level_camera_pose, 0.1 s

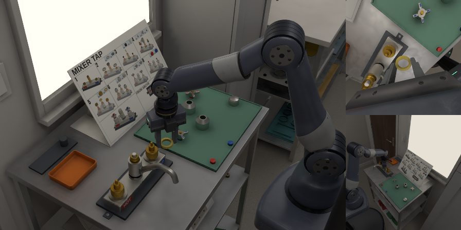R -11 938 962, 1 100 0, 93 -1 37, 41. Base. Camera 1917, 1 65 76, 100 -1 0
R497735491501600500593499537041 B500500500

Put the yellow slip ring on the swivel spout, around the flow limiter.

R486728483501600500587499549029
